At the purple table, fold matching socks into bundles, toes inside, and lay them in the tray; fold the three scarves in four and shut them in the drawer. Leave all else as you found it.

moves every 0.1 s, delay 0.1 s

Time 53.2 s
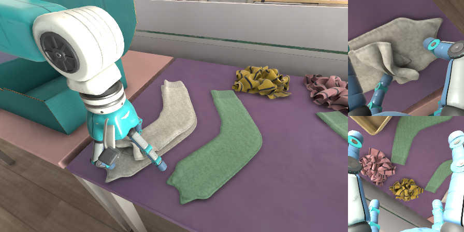C542 R616476293501600500407500537126t500427623i572500623m500572623r428500623e631453229 L472564299500600500453500411062t500538623i596500609m500463623r407500611e402497314 E522542

L501498502t500489500m500512500
L502498502t500489500m500512500
L502498502t500489500m500512500
L501498502t500489500m500511500
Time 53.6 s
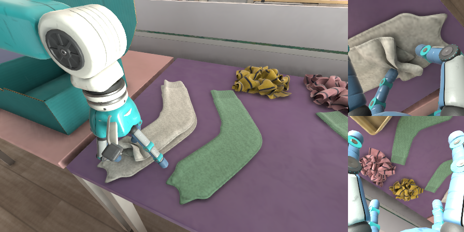C542 R616476293501600500407500537126t500427623i572500623m500572623r428500623e631453229 L472564300500600500453500411035t500524623i596500609m500476623r406500611e403496315 E522542

L501498502t500495498i499500501m500510496r498500498
L501498502t500498500i501500499m500503499r497500498
L501499502t500496498i499500500m500507497
L501499502t500489495i497500503m500516492r500500499
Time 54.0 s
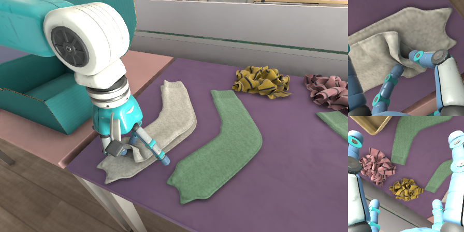C542 R616476293501600500407500537126t500427623i572500623m500572623r428500623e631453229 L473563302500600500454500411015t500515622i596500609m500487621r406500611e403496315 E522542

L502499502t500483490i495500504m500524484r504500503
L502499502t500487492i495500504m500519487r505500504
L501499502t500492496i494500505m500512493r505500504
L501499502t500494497i495500504m500510495r505500504
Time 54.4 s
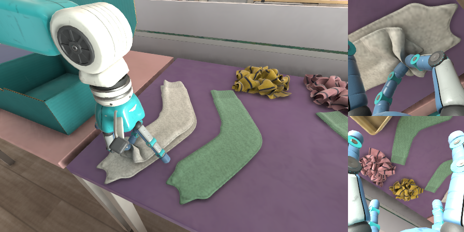C542 R616476293501600500407500537126t500427623i572500623m500572623r428500623e631453229 L474564303500600500453500411000t500508619i591500613m500495618r408500612e404496315 E522542

L501499502t500495498m500508496r506500504
L501499502t500495498i498500501m500507497r506500504
L502499502t500497499m500504498r506500504
L502498502t500499500m500501500r506500503
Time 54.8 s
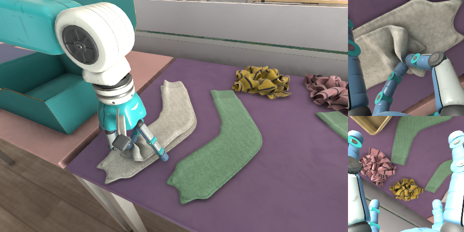C542 R616476293501600500407500537126t500427623i572500623m500572623r428500623e631453229 L474564304500600500454500411000t500509620i586500617m500495619r414500616e404496315 E522542

L501498502i498500501m500500501r505500503
Lt500501501m500498501r502500501
L500499500i500500499m500498501r497500498
Lt500501501i502500498m500498501r494500496
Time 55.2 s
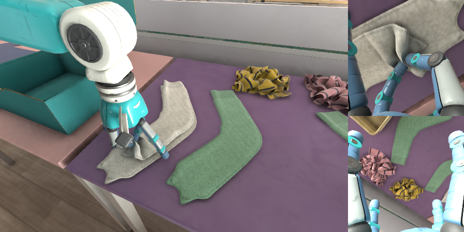C542 R616476293501600500407500537126t500427623i572500623m500572623r428500623e631453229 L475564305500600500453500412002t500509621i584500618m500494620r420500620e405496316 E522542

Lt500501501i505500497m500498502r492500495
Lt500501501i506500496m500497502r493500495
L500500499i506500496r494500496
L500501499i505500497m500499500r495500497
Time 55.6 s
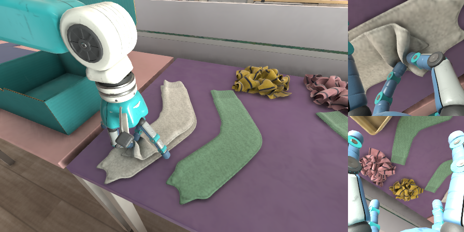C542 R616476293501600500407500537126t500427623i572500623m500572623r428500623e631453229 L475564305500600500453500411006t500511622i587500615m500491622r413500615e405496316 E522542

L499502499i504500497r496500497
L499502500i503500498r497500498
L500502500r498500498
L500502499i502500499
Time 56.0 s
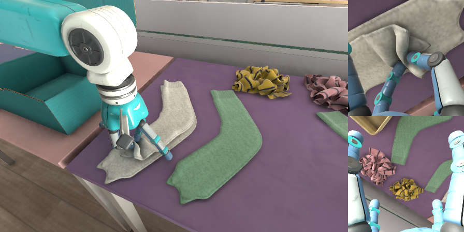C542 R616476293501600500407500537126t500427623i572500623m500572623r428500623e631453229 L475565305500600500453500411007t500511623i593500612m500491622r408500612e405496315 E522542

L499501499i502500499
L499500499m500499501
Lr497500497
hold
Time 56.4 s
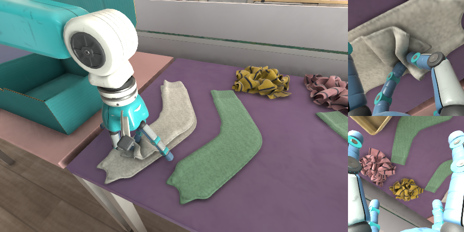C542 R616476293501600500407500537126t500427623i572500623m500572623r428500623e631453229 L475566305500600500453500411007t500511623i594500610m500491622r408500612e405497315 E522542

hold
L499500498t500506501m500494501
L498500497t500519502m500481502
L498500497t500526501i501500499m500470501
L498500497t500527500m500470501
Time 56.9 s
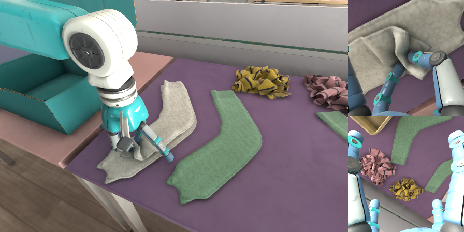C542 R616476293501600500407500537126t500427623i572500623m500572623r428500623e631453229 L475566305500600500453500411016t500516623i595500609m500487622r408500613e405497315 E522542

L498500497t500522499m500473499
L498500497t500517498m500479498
L498500497t500511498m500483498
L498499497t500505499m500492499r495500496
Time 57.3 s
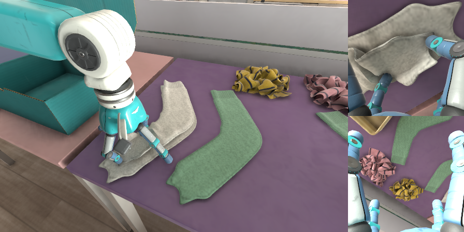C542 R616476293501600500407500537126t500427623i572500623m500572623r428500623e631453229 L474566303500600500454500411073t500544623i596500609m500458622r408500613e404497315 E522542

L498499497t500493500i499500501m500510500r496500496
L499499497t500482499i496500503m500527497r498500499
L499499497t500473496i495500504m500538491r502500502
L498499496t500477495i495500504m500533490r505500504
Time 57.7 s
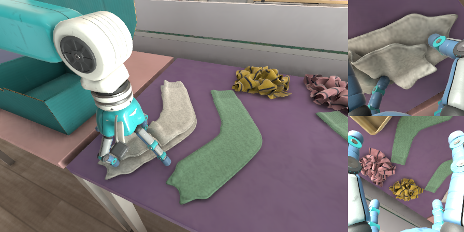C542 R616476293501600500407500537126t500427623i572500623m500572623r428500623e631453229 L474566302500600500453500411068t500542622i595500609m500460622r407500611e403497315 E522542

L498499497t500487497i495500504m500517495r506500504
L499498497t500496501i495500504m500503503r506500504
L499498497t500501503i494500504m500495506r505500504
L498499497t500502503i494500504m500494505r506500504
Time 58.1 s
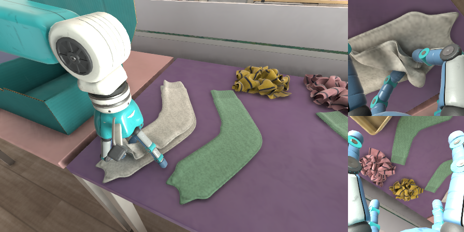C542 R616476293501600500407500537126t500427623i572500623m500572623r428500623e631453229 L473566301500600500454500411018t500520618i589500614m500488615r413500616e403498314 E522542

L498499497t500501502i494500504m500497503r505500503
L498499497t500499501i495500503m500499502r500500499
L498499497t500507502i509500494m500489504r489500492
L499499497t500520502i511500492m500472503
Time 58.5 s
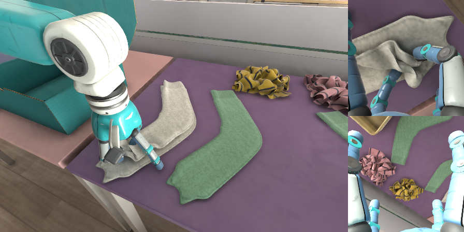C542 R616476293501600500407500537126t500427623i572500623m500572623r428500623e631453229 L472566300500600500453500411025t500522622i582500619m500483620r418500619e402498314 E522542

L498499497i511500492m500469501r489500492
L498499497t500513500i507500494m500471499r494500495
Lm500479498
Lm500487498
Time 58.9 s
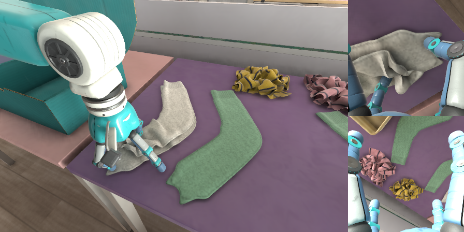C542 R616476293501600500407500537126t500427623i572500623m500572623r428500623e631453229 L472566299500600500453500412070t500540624i594500611m500457623r405500610e402498314 E522542

L500499499m500493499
Lm500499500
Lm500507501
L500500499501500499500m500511502
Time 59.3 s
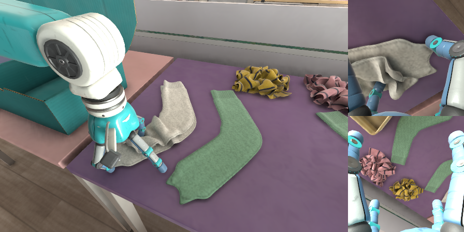C542 R616476293501600500407500537126t500427623i572500623m500572623r428500623e631453229 L472566299500600500453500411082t500542623i596500609m500446621r404500609e402498314 E522542

L500501499502500498500m500511502
L500501500503500498500m500510501
Lm500509501
Lm500508500
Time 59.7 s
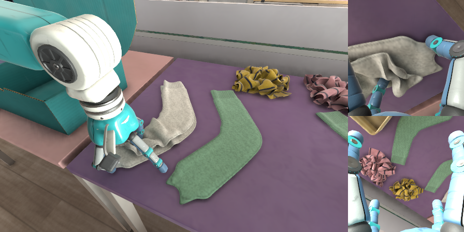C542 R616476293501600500407500537126t500427623i572500623m500572623r428500623e631453229 L472566299502600503454504412072t500542623i596500609m500456623r404500609e401499313 E522542

hold
hold
L499501499t500495500m500507500
Lm500505500
Lm500505500
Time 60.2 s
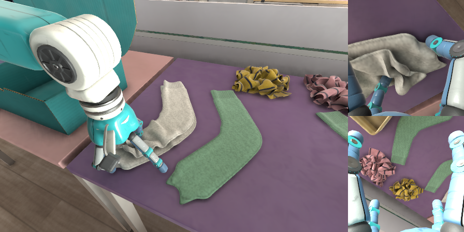C542 R616476293501600500407500537126t500427623i572500623m500572623r428500623e631453229 L472566299502600503454504412067t500542623i596500608m500461623r404500609e401499313 E522542

Lt500495500m500505500
Lt500495500m500505500
Lt500495500m500505500
Lt500495500m500505500
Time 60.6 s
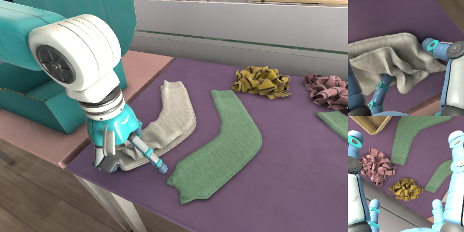C542 R616476293501600500407500537126t500427623i572500623m500572623r428500623e631453229 L472566299502600503454504412057t500536623i596500608m500466623r404500609e401499313 E522542

Lt500495500m500505500
Lt500495500m500505500
Lt500495500m500505500
Lt500495500m500505500
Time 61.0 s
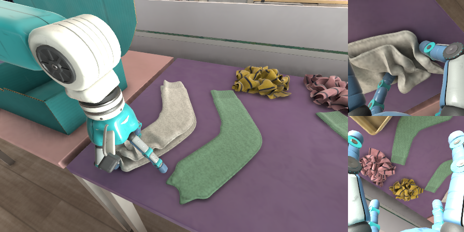C542 R616476293501600500407500537126t500427623i572500623m500572623r428500623e631453229 L472566299502600503454504412048t500532623i596500608m500470623r404500609e401499313 E522542

Lt500495500m500505500
Lt500495500m500505500
Lt500495500
Lt500495500m500505500
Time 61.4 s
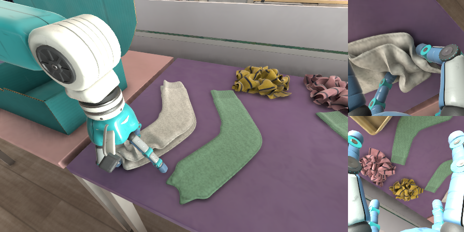C542 R616476293501600500407500537126t500427623i572500623m500572623r428500623e631453229 L472566299502600503454504412039t500526623i596500608m500474623r404500609e401499313 E522542

Lt500495500
Lt500495500m500504500
Lt500495500m500504500
Lt500495500m500504500
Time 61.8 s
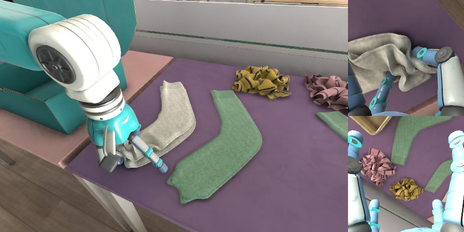C542 R616476293501600500407500537126t500427623i572500623m500572623r428500623e631453229 L472566299502600504454504412030t500520623i596500608m500477623r404500609e401499313 E522542

Lt500495500m500504501
Lt500495500m500504501
Lt500495500m500504500
L499501499499500501500t500495500m500503500
